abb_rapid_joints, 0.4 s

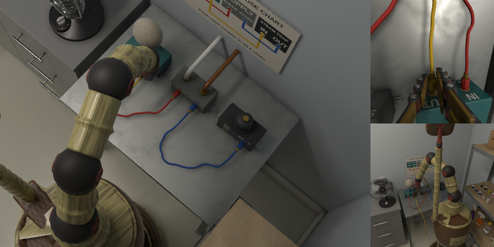R joints -27 25 41 87 25 19 -4, 543 308 875, 9 20 -98, -14 97 19, 17. Torso joints 311. Camera 88 -275 2681, 23 18 -96, 73 -69 5
MoveAbsJ [-27.3,25.5,40.7,86.6,25.3,18.6,-3.7], vmax, fine, tool0;
g_MoveTo 17.1;
Set_torso [311.3];

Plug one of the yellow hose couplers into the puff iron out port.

MoveAbsJ [-27.1,25.9,40.4,86.1,25.0,18.9,-3.5], vmax, fine, tool0;
g_MoveTo 0.1;
